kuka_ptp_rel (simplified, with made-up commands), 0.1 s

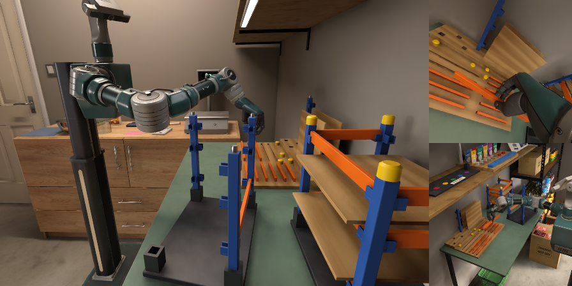R joints 76 35 -69 91 47 -85 58, 651 -105 154, -2 0 -100, 99 -13 -2, 3, tips 15 38 124, 24 56 125, 6 56 125, -10 42 56, -22 41 51. Torso joints 744. Base. Camera 569 -986 400, -7 95 -31, 100 7 -2

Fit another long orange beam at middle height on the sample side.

PTP_REL {A1 0.91, A2 3.09, A3 0.25, A4 2.15, A5 1.68, A6 -0.83, A7 0.12}
GRIP(0.0)
SET_torso({t1 -2.3})
